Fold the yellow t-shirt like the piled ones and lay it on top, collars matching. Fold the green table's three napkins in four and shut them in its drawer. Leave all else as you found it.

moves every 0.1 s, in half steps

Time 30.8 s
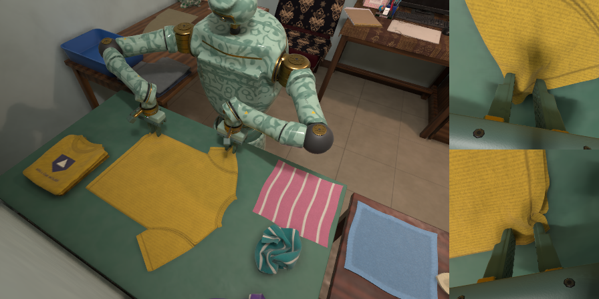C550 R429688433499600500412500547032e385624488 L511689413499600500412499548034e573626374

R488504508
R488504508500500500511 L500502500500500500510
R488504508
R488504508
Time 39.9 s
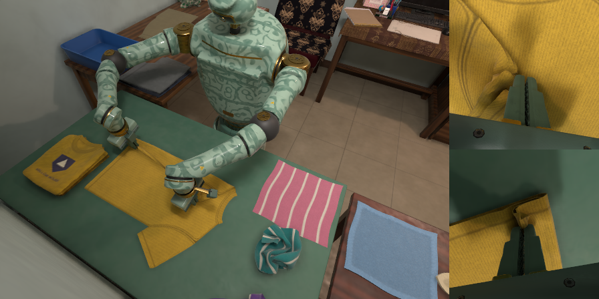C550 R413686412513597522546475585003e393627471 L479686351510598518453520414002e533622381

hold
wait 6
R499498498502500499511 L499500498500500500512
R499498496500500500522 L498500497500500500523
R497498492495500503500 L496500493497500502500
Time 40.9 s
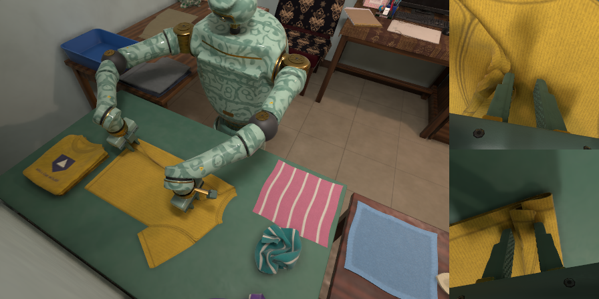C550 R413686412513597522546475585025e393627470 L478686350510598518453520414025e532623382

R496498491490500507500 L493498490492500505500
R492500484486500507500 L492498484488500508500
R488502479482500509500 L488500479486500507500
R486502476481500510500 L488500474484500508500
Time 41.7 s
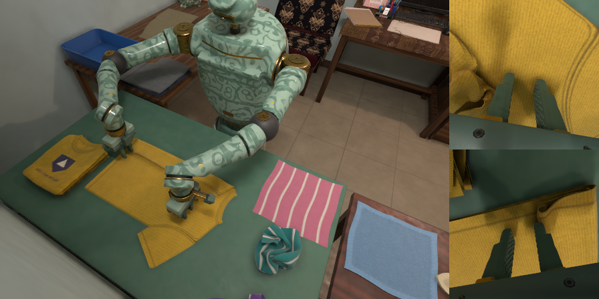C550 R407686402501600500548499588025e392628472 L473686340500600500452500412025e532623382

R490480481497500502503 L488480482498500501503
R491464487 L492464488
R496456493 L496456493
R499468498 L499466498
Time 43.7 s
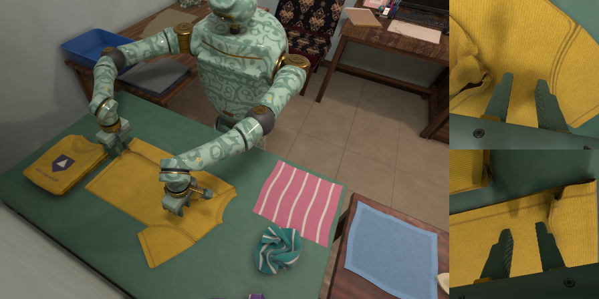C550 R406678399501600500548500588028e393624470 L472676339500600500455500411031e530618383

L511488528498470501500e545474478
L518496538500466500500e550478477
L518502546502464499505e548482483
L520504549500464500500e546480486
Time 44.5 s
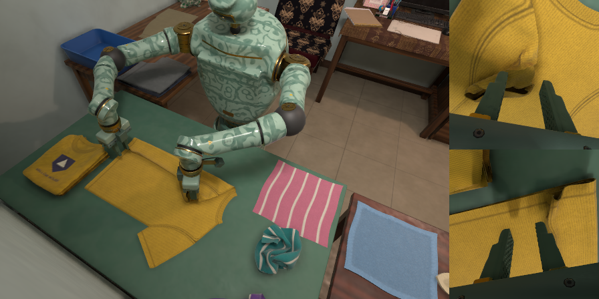C550 R406678399501600500548500588028e393624470 L480677357500600499503499400040e549610376

L519518547500464500500
L518518541500464500500
L514520536502464499500
L510520527502464499500
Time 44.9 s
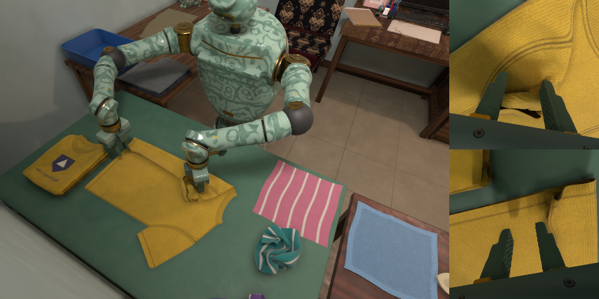C550 R406678399501600500548500588028e393624470 L483682366500600500530499404040e553608376

L507520517500468500500
L500518507500480500500
L492518498
L482512490
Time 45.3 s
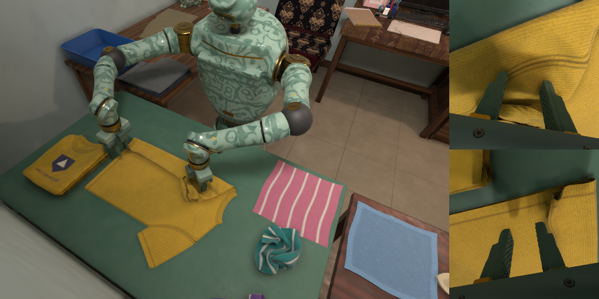C550 R406678399500600500548500588028e393624470 L483686368501600500544500410040e552609376

L473504484
L465500483
L461500480
L460500479
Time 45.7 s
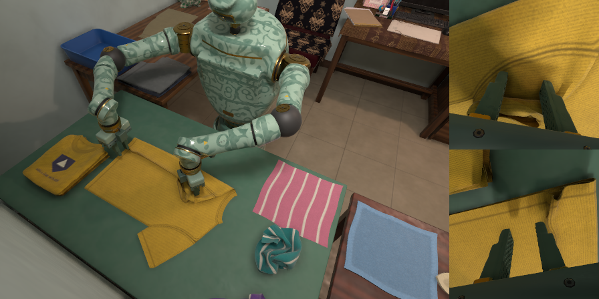C550 R406678399500600500548500588028e393624470 L476687364501600500544500410040e544612377

L460502479
L460502479
L459500477
L459500477
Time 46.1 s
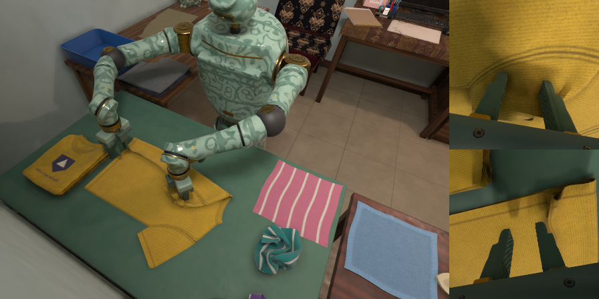C550 R406678399500600500548500588028e393624470 L468687359501600500544500410040e534616381

L460498479
L461496480
L465492480498502501494
L480480480498512501500
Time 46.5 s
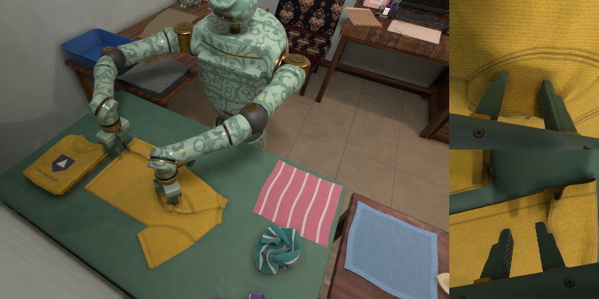C550 R406678399500600500548500588028e393624470 L459687355501600501543500410037e523620387

L495466477498526501494
L519458471498534501500
L539458465500538500500
L550464463500538500500e542474473
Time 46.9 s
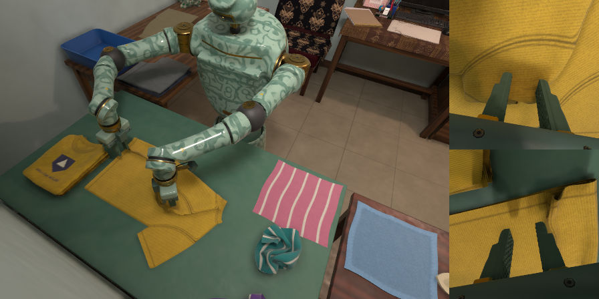C550 R406678399500600500548500588028e393624470 L462679349500600500522500403031e523618387

L546472468500536500500
L528484481500522500500
L513494494
L503498501
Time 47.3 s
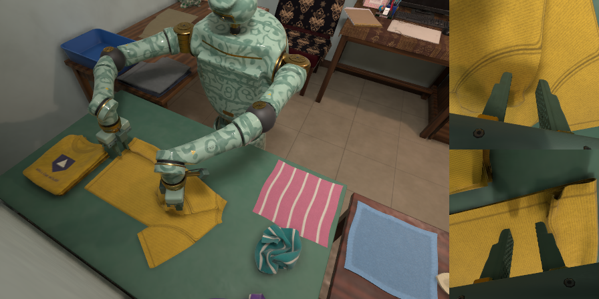C550 R406678399500600500548500588028e393624470 L468676344500600500505500400031e529615383

hold
L499498503500498500509
L503502508500490500500
L504506514500482500510
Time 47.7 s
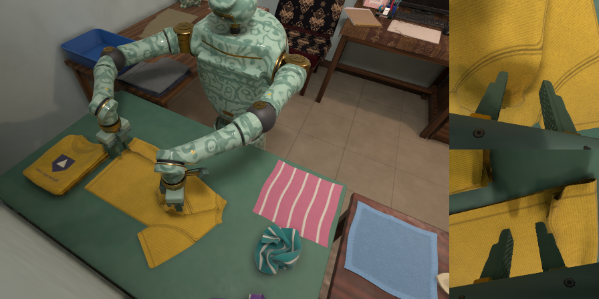C550 R406678399500600500548500588028e393624470 L468676345500600500508500400040e530615383

L506510520500474500500
L507512524500470500512
L506512527500466500500
L507512529500464500511
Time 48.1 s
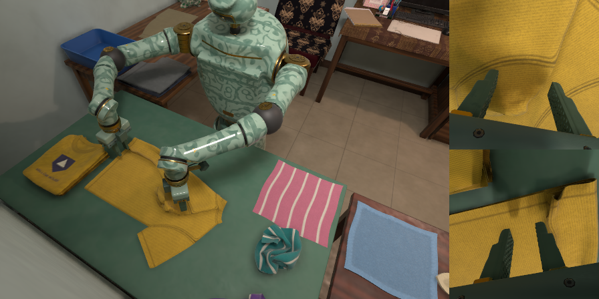C550 R406678399501600500548500588028e393624470 L470679349500600500529500404062e534614381

L507514529500462500500
L507514529500462500511
L508514526500464500500
L508512526500468500507e509488496
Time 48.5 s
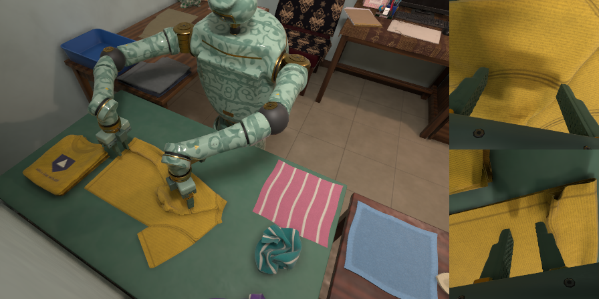C550 R406678399501600500548500588028e393624470 L471682355500600500554499416084e537612380

L507510522500472500500e509484499
L505508518501478502500
L502514511501486502500
L501520504
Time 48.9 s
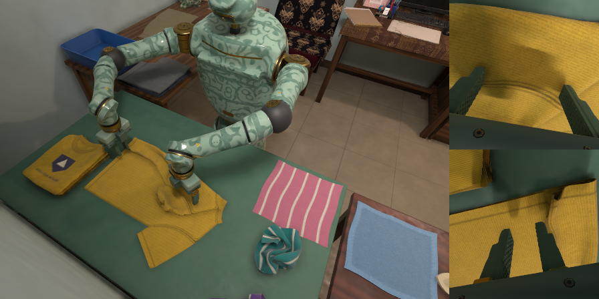C550 R406678399500600500548500588028e393624470 L472685358500600500567500426091e539610379

L501520502
L501512502
L509504506500496500500
L514500510500492500500
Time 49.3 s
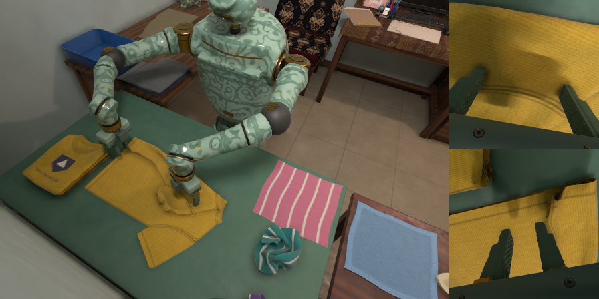C550 R406678399500600500548500588028e393624470 L473688359500600500568500427091e539612379

L516500513500490500500
L516498513500488500500
L517498515500488500500
L517498515500490500500
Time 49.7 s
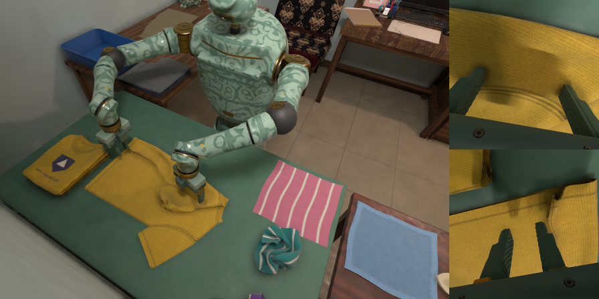C550 R406678399501600500548500588028e393624470 L476688362500600500574500433091e543610378

L516500513500490500500
L518498512500488500500
L518498512500488500500
L516500513500490500500
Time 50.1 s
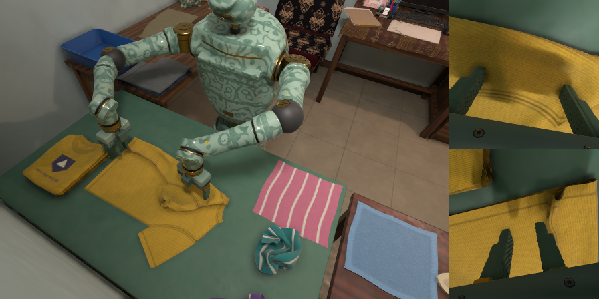C550 R406678399501600500548500588028e393624470 L479688364500600500579500439091e546608377

L509500511502494499500
hold
hold
hold
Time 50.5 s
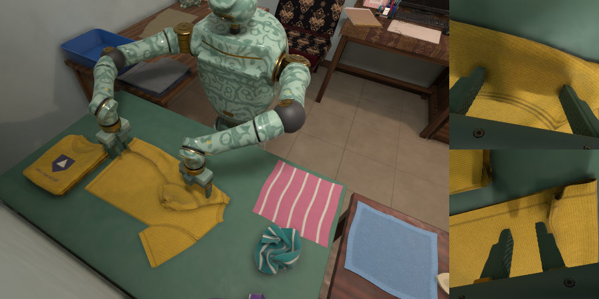C550 R406678399500600500548500588028e393624470 L480688365500600501581500441091e547607377

L506500506500496500500
L514500510500490500500
L518498512500488500500
L519500514500488500500
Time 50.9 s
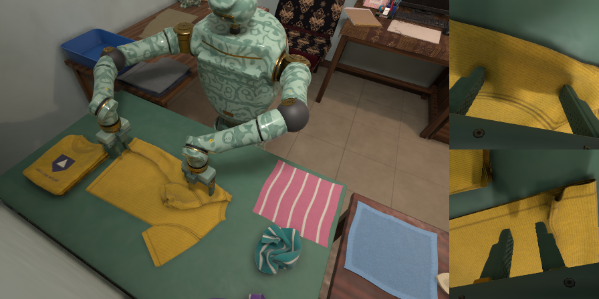C550 R406678399500600500548500588028e393624470 L483688367500600501585500447091e549606377

L517500515500488500500
L516498513500490500500
L516498513500490500500
L517500515500488500500
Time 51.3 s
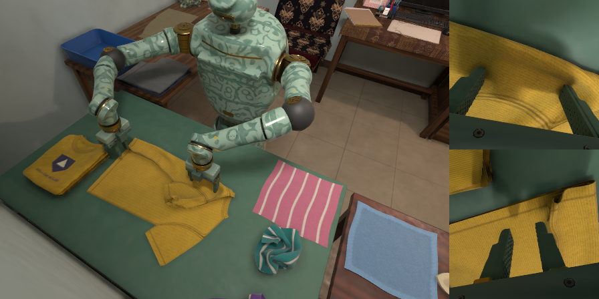C550 R406678399501600500548500588028e393624470 L486688370500600500589500454091e552604376

L516500513500488500500
L515498512500490500500
L510498508500494500500
L505500504
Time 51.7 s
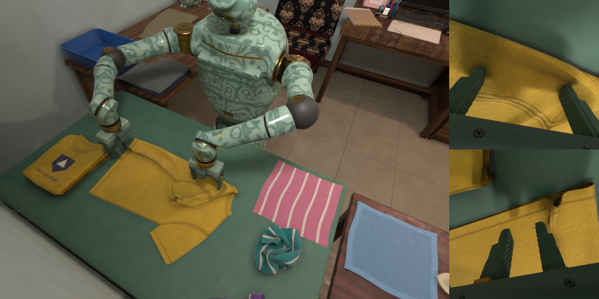C550 R406678399500600500548500588028e393624470 L489688372500600500591500460091e555602376

hold
hold
L496486498
L489474495500502500490
L481472489500504500490
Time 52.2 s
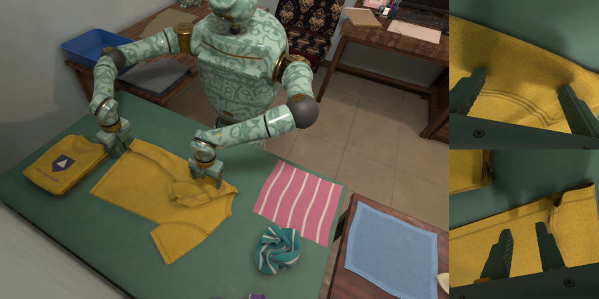C550 R406678399500600500548500588028e393624470 L488686371500600500591500459081e554601377

L473476482500506500486
L466482477500508500500
L461486473499508498488
L458488473500508500500
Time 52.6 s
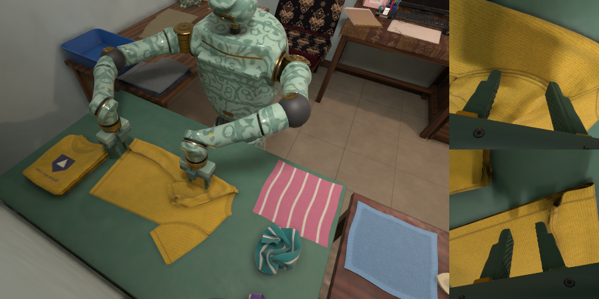C550 R406678399500600500548500588028e393624470 L481682366501600500589500454055e548602378

L457490471500508500488
L459492470498506501500
L461494473498506501500
L465494475498508501500
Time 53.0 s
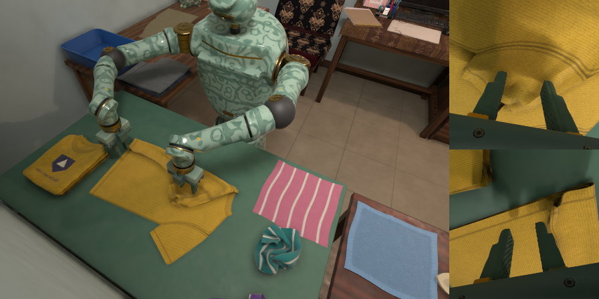C550 R406678399500600500548500588028e393624470 L472680360500600501587500450043e539606380

L468496480500508500500
L477496484498508501500
L487498492498508501497
L495496496
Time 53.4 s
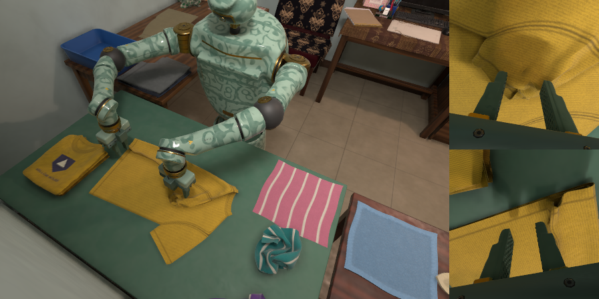C550 R406678399500600500548500588028e393624470 L467680357500600500583500445040e533609382

hold
hold
hold
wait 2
L498514494500500500507
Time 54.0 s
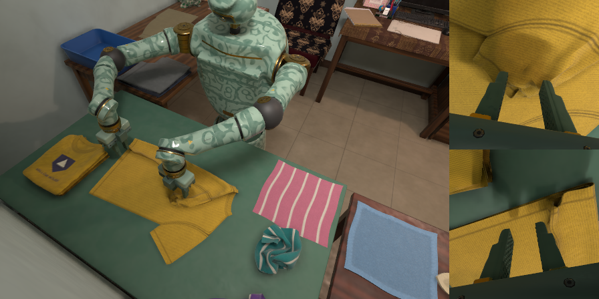C550 R406678399500600500548500588028e393624470 L467680356500600500583500444042e533609382

L498528489
L498532489e486518504
L500526493
R501498502 L501520497
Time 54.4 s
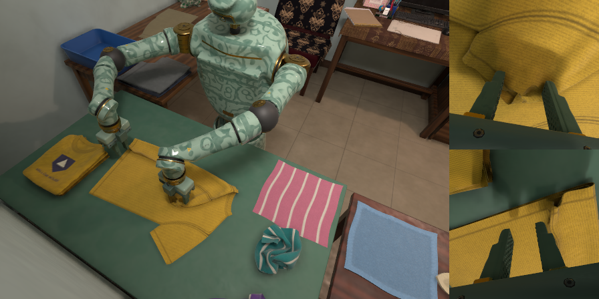C550 R406678399500600500548500588028e393624470 L466686354500600500583500444047e531613383

L500514500
L500506500
hold
hold
L500500500500500500490
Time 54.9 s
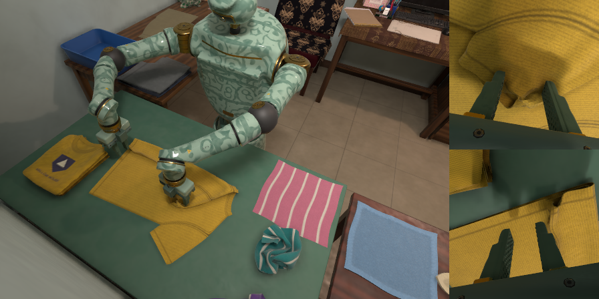C550 R406678399500600500548500588028e393624470 L466688354500600500583500444047e530614383

hold
hold
L501498502
L501498502500500500490
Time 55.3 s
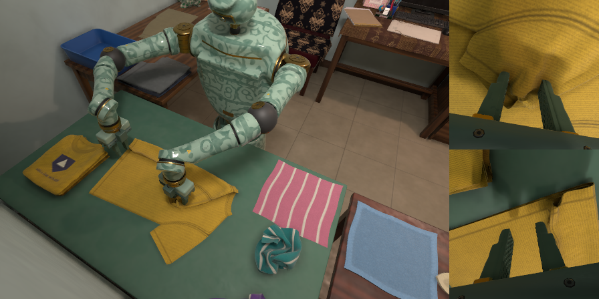C550 R406678399500600500548500588028e393624470 L466688354500600500583500444037e530615383

L501498502500500500490
hold
hold
L500498500500500500490
L500498500500500500490
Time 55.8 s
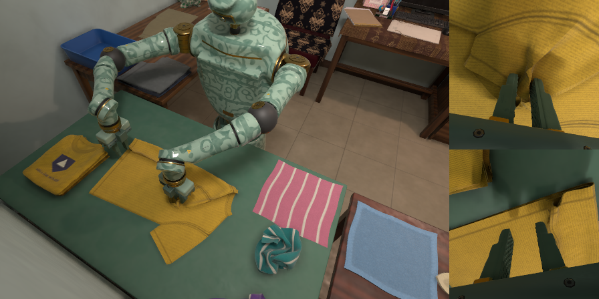C550 R406678399500600500548500588028e393624470 L466688354500600500583500444017e530615383

L501500502500500500503
hold
hold
L500498500500500500493
hold
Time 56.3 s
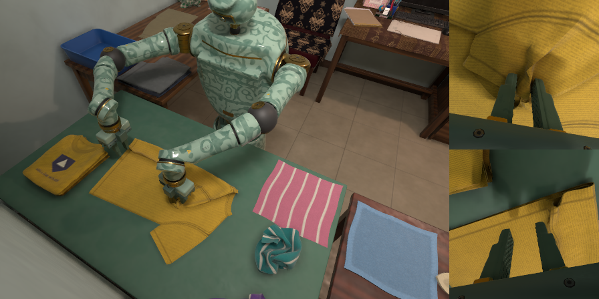C550 R406678399500600500548500588028e393624470 L466688354500600500583500444018e530615383

hold
hold
L501498502498500501495
L501498502500500500495
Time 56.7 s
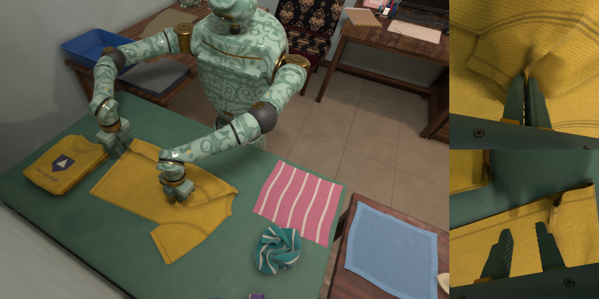C550 R406678399500600500548500588028e393624470 L466688354500600500583500444004e530615383

L501498502500500500500
hold
hold
L501498502500500500490
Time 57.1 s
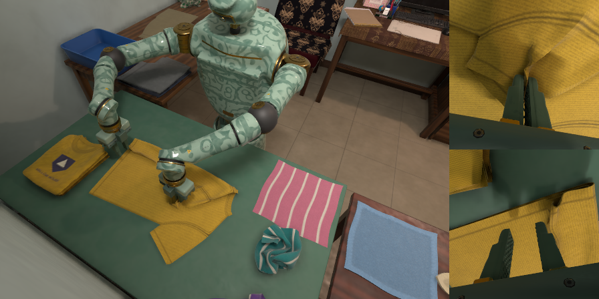C550 R406678399500600500548500588028e393624470 L466688354500600500583500444004e530615383

hold
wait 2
L500500500
L500498500
L502486503
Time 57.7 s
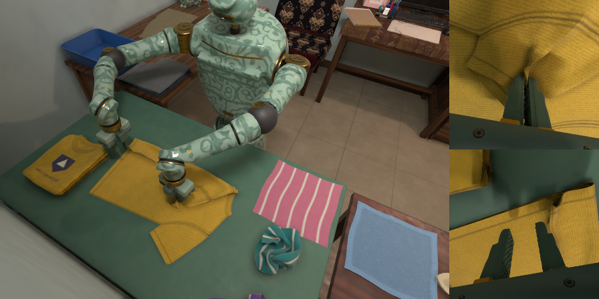C550 R406678399500600500548500588028e393624470 L466687354500600500583500444004e530615383

L504472507
L508462512
L510458515
L509470511
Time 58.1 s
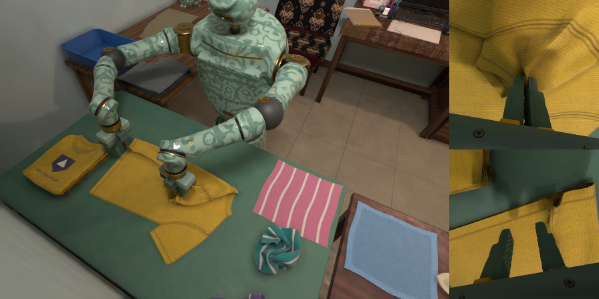C550 R406678399501600500548500588028e393624470 L467680356500600500583500444004e533609382

hold
hold
hold
hold
hold
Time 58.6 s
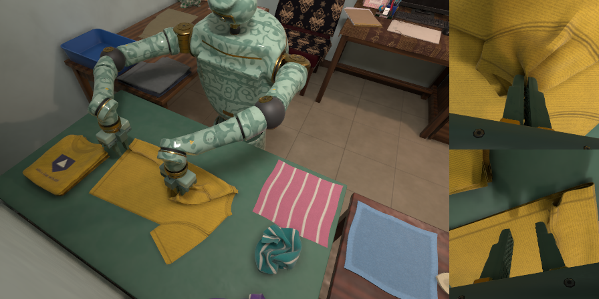C550 R406678399500600500548500588028e393624470 L468679357500600500583500444004e534609382

L505482508500498500500
L510466515
L514452522500496500500
L518450524500496500500
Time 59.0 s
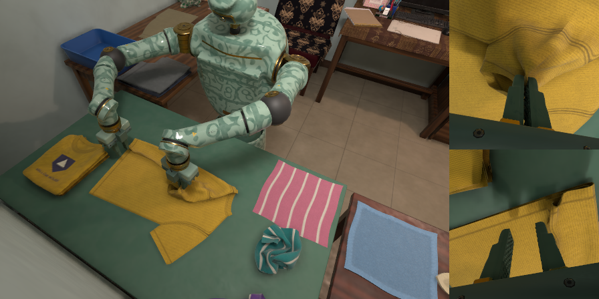C550 R406678399501600500548500588028e393624470 L470672360500600500584500446004e537604381

L521448529500494500500
L526450536500494500500e533450502
L532450541502494499500e537448505
L537450545502492499500e538448506
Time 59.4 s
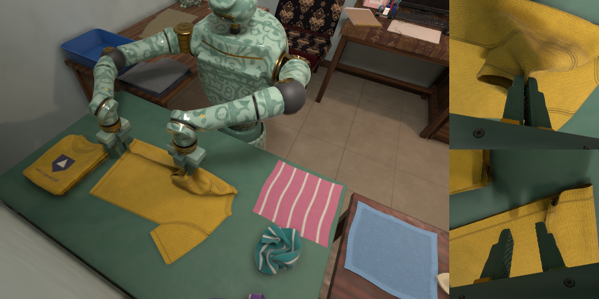C550 R406678399501600500548500588028e393624470 L476662367500600500587500450004e544594381

L543452551502492499500
L546458556500492500500
L551474560500492500500
L551492560502490499500
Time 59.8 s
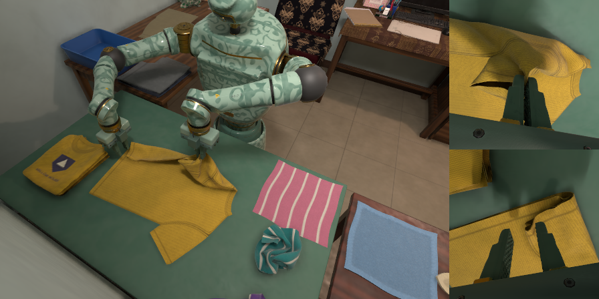C550 R406678399501600500548500588028e393624470 L486655379500600499589500455004e555584383

L552504561502490499500
L551510560502490499500
L546514556502492499500
L541520552502494499500
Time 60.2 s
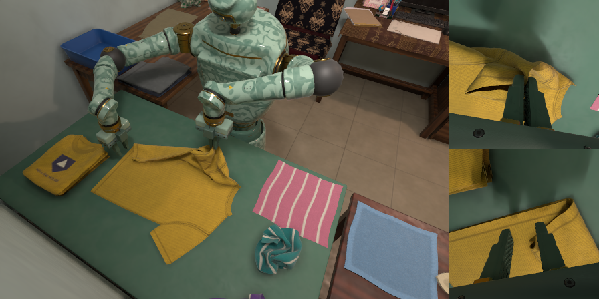C550 R406678399501600500548500588028e393624470 L496658391500600500592500461004e564580384

L534526545502494499500
L529532541
L522534533500496500500
L518532527
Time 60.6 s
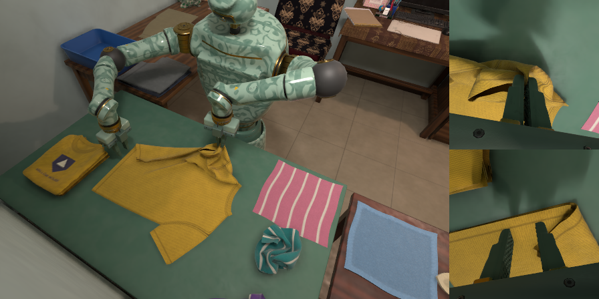C550 R406678399501600500548500588028e393624470 L501665398500600500593500464004e566581384

L511518517
hold
L501498502
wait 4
R509496499500484500500
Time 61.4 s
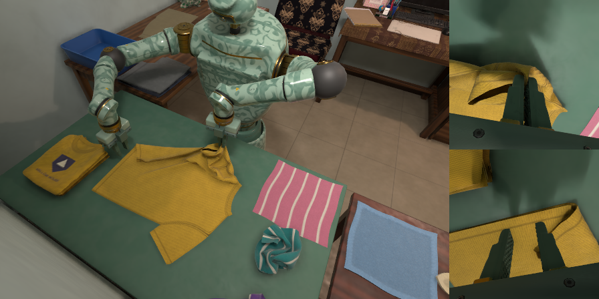C550 R406678399500600500548500588028e393624470 L502666400500600500593500464004e566581383

R515494497500468500503
R518494498500462500500
R518496498500460500500 L501500502500498500500
R518496498500460500500
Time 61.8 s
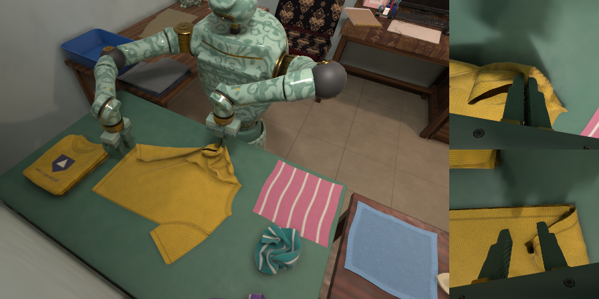C550 R409677399501600500524500597031e393623469 L502666400500600500593500464004e566581383

R518496498500462500500
R516496499500462500500
R513498498500462500504
R513498498500462500500 L500498500
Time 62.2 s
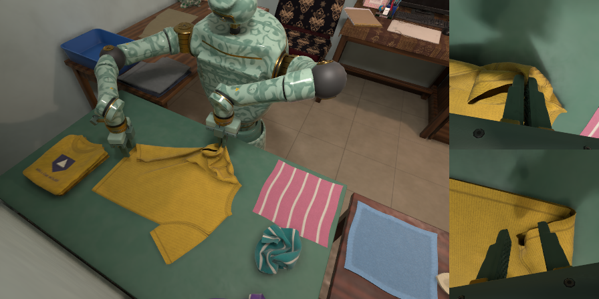C550 R412677398501600500496500600036e394621467 L502666400500600500594500465004e566581383

R513498498500462500500
R513498498500460500500
R513498498500460500500
R512500500500462500500
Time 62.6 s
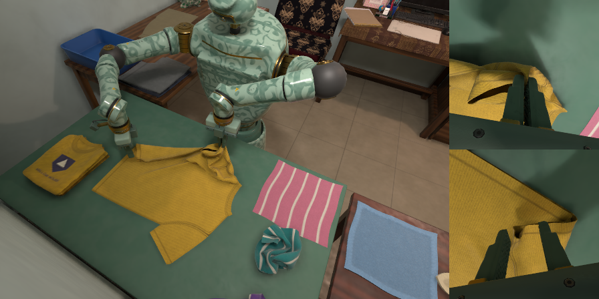C550 R415677397501600500467500595035e395620466 L502666400500600500594500465004e566581383

R512502500500462500503
R512504500500462500500
R512504500498462501500
R510506501498462501500
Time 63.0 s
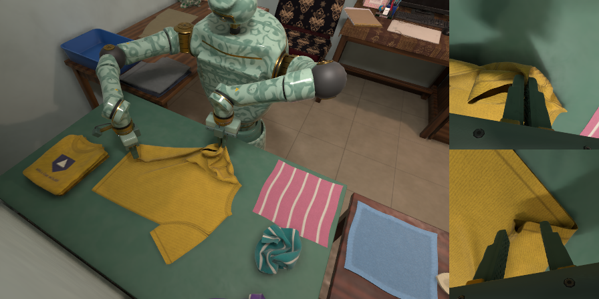C550 R417678397500600500442500582038e395619465 L502666400500600500594500465004e566581383

R510506501500462500500
R510508501500462500500
R509510499500462500500
R507510500500460500500
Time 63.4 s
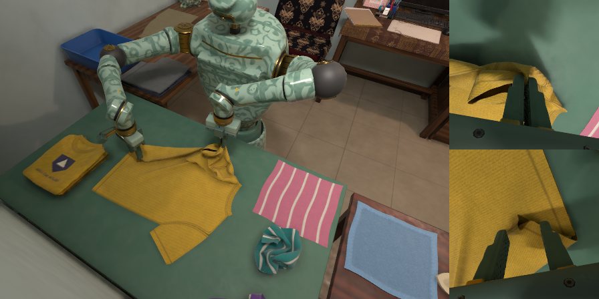C550 R419680397500600500422500562038e396619464 L502666400500600500594500465004e566581383

R506510501500464500500
R506506501500478500500
R503500501500492500500
hold
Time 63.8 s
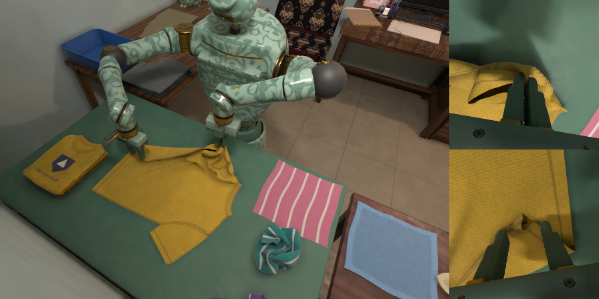C550 R420682397500600500412500547038e396619464 L502666400500600500594500465004e566581383

hold
R508508512
R515516519
R513522516
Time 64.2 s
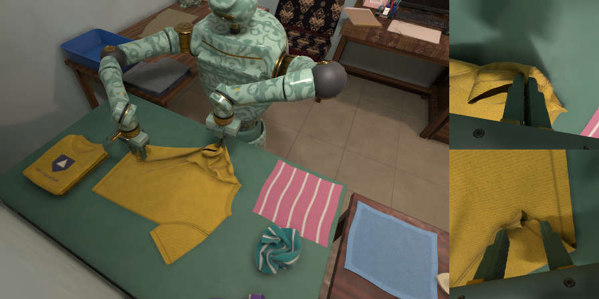C550 R421683399500600500412500548038e396620465 L502666400500600500594500465004e566581383

R507522507
R505518504
R501512502
R501506502
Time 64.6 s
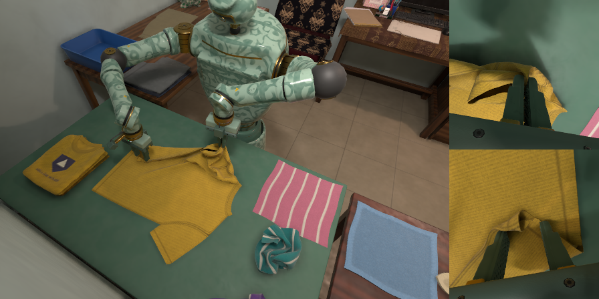C550 R422687400500600500412500548039e396622465 L502666400500600500594500465004e566581383

hold
hold
R500500500500500500492
hold
